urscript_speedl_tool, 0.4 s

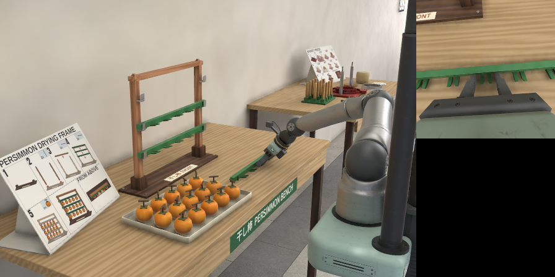R 221 698 1935, -56 77 32, 50 0 87, 42. Base. Camera 714, 0 29 96, 100 0 0

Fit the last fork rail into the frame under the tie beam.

speedl(in_tool([0.001, 0.000, -0.001, 0.01, 0.00, -0.01]), a=5)
rq_move(255)
set_base([0.000, 0.000, 0.000])
